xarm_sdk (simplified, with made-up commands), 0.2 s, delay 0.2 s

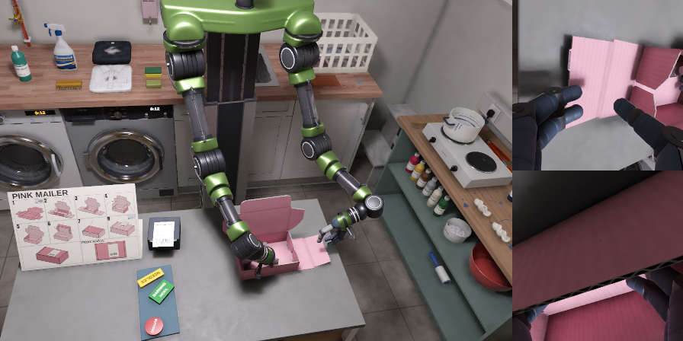R 592 -34 22, -38 10 -92, -38 -92 5, 61, tips 0 -40 146, 12 39 146, -12 38 146. L 592 233 75, 2 -48 -88, 2 -88 48, 32, tips 0 26 145, 12 -25 147, -12 -22 146. Base. Camera 1364 -409 1354, -66 27 -70, 28 95 9
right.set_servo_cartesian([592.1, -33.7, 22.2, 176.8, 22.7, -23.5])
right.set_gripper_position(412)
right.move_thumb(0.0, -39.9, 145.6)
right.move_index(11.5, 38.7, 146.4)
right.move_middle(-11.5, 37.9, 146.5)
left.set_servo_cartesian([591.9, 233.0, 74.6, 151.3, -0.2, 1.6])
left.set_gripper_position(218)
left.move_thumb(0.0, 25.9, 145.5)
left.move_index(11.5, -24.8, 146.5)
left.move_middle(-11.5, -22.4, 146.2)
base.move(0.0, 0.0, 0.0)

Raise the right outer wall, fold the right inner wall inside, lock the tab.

right.set_servo_cartesian([590.4, -35.0, 9.7, 177.4, 22.9, -22.8])
right.set_gripper_position(310)
right.move_thumb(0.0, -39.3, 145.9)
right.move_index(11.5, 28.4, 146.6)
right.move_middle(-11.5, 37.7, 146.6)
left.set_servo_cartesian([594.1, 240.8, 40.7, 151.1, -0.1, 1.4])
left.set_gripper_position(228)
left.move_thumb(0.0, 25.9, 145.6)
left.move_index(11.5, -24.7, 146.8)
left.move_middle(-11.5, -24.9, 146.7)
base.move(0.0, 0.1, 0.0)
